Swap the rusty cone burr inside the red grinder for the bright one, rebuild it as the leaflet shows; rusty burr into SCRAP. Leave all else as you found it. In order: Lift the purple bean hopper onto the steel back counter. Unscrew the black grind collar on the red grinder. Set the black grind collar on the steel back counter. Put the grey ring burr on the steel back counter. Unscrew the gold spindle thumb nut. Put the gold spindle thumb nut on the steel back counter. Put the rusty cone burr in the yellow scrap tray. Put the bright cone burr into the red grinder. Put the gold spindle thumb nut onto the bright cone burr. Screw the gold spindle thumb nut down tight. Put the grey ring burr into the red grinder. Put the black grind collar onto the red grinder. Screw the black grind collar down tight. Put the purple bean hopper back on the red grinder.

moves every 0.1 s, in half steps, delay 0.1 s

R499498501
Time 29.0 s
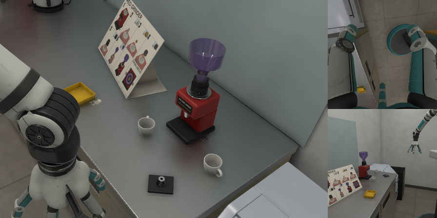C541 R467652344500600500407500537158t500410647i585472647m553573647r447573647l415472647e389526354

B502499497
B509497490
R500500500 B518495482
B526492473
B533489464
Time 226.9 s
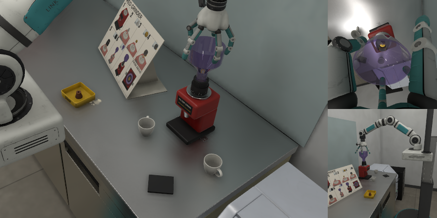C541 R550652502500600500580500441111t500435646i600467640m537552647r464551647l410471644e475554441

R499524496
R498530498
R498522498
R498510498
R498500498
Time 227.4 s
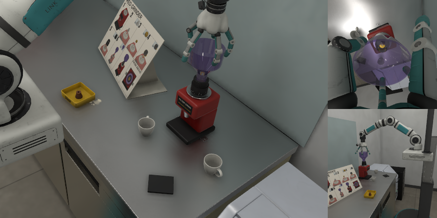C541 R550653502500600501580500441111t500436646i600467640m537552646r464551646l410471644e476556442

R497494497
R497492497
hold
hold
R497496497t500520499m489484499r511484499
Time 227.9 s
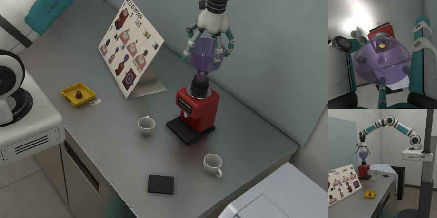C541 R551653502500600500580500441111t500436646i600467640m537552646r464551646l410471644e476555442

Rt500499500m500499500r500499500
R498498498m500501500r499500500
Rt500499500
Rm500499500r500499500
Rt500499500i501500499m501500500r499500500l498499499
Rt500496500i502499498m503503500r497504500l496499498
Rt500492500i508498494m505506500r494507500l487496493
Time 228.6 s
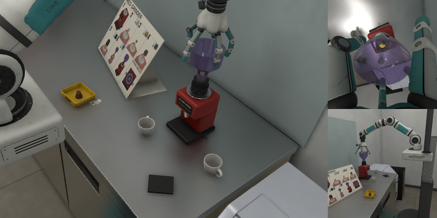C541 R550653502500600500580500441117t500433646i600467640m539554646r462553646l410471644e476555442

Rt500491500i510497492m507508500r493509500l485495491
Rt500492500i509497492m506508500r494508500l488496492
R499498496i506498494m503504500l489496491
Ri504499496
R499486496t500501500m499498500r501499500l495498496
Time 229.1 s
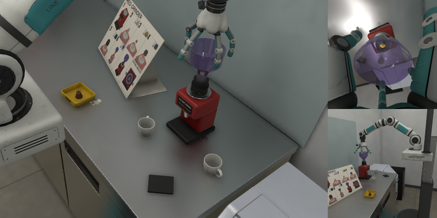C541 R550653502500600500580500441141t500422646i610464631m546563647r454563647l393465633e476555442

R498456498t500498500m501501500r499501500
R495436493t500495500m503504500r497504500l498500499
R485440484t500491500m505508500r495507500l498500499
R469452473t500492501m506509500r494508500
R450460458t500493500i501499499m504506500
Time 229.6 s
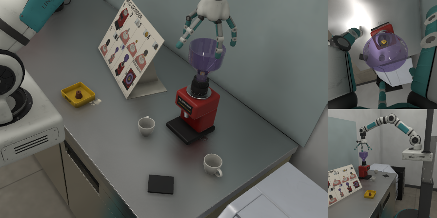C541 R548641500500600500580500441154t500415646i612464630m550569647r450569647l387464629e472550439

R436470445
R429478439
R427486439
R427494441
R429498441
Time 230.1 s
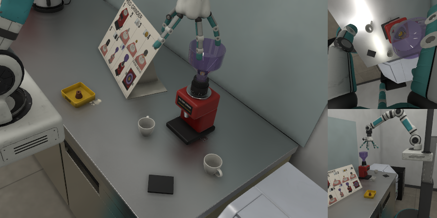C541 R530635485501600500580500441158t500410646i613463629m553573646r447573647l387464629e458534427

R431502442
R440508448
R455514461
R475512476
R488506487
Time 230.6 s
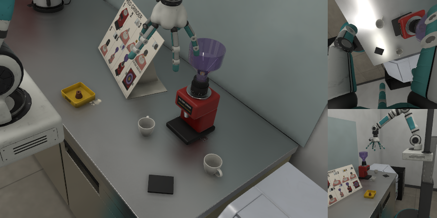C541 R514638473501600500580500441158t500410646i613463629m553573647r447573647l387464629e445525417

hold
hold
hold
hold
hold
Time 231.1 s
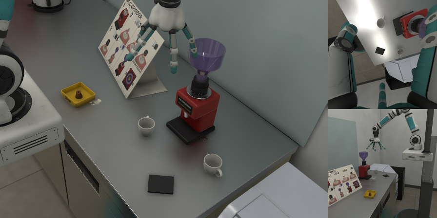C541 R513638472500600500580500441158t500410646i613463629m553573647r447573647l387464629e444525416

hold
hold
hold
hold
hold
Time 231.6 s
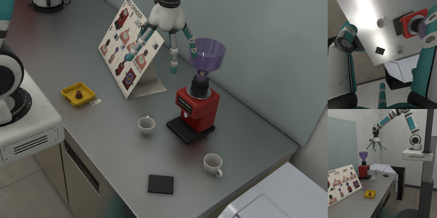C541 R513638472500600500580500441158t500410646i613463629m553573647r447573647l387464629e444525416

done
